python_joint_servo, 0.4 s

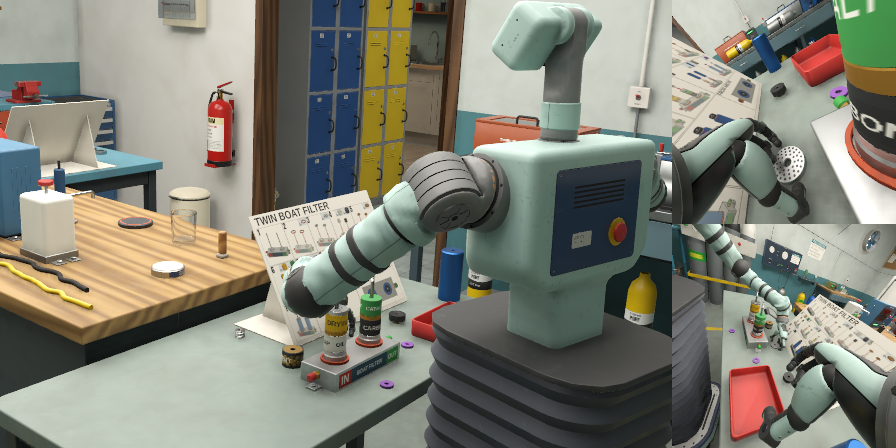R joints 26 68 -18 104 138 -93 3, 380 -273 229, -37 21 -91, 50 87 0, 36, tips 13 6 94, 13 73 95, 5 37 62. L joints 40 28 -48 70 96 -62 -15, 464 67 3, -23 -12 -96, -48 88 0, 36, tips 13 -6 94, 13 -73 95, 5 -36 62. Torso joints 325. Base. Camera -837 1138 722, 76 -60 -26, -61 -79 4
right.servo_j([0.450, 1.188, -0.320, 1.819, 2.415, -1.619, 0.052])
right.gripper.move(0.036)
right.move_thumb(0.013, 0.006, 0.094)
right.move_index(0.013, 0.073, 0.095)
right.move_middle(0.005, 0.037, 0.062)
left.servo_j([0.703, 0.488, -0.844, 1.223, 1.675, -1.083, -0.255])
left.gripper.move(0.036)
left.move_thumb(0.013, -0.006, 0.094)
left.move_index(0.013, -0.073, 0.095)
left.move_middle(0.005, -0.036, 0.062)
torso.move(0.325)
base.move(0.000, 0.000, 0.000)

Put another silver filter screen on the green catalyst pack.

right.move_thumb(0.013, 0.006, 0.095)
right.move_index(0.013, 0.073, 0.094)
right.move_middle(0.005, 0.037, 0.061)
left.servo_j([0.701, 0.483, -0.844, 1.213, 1.672, -1.078, -0.265])
left.gripper.move(0.028)
left.move_thumb(0.013, -0.012, 0.091)
left.move_index(0.013, -0.066, 0.091)
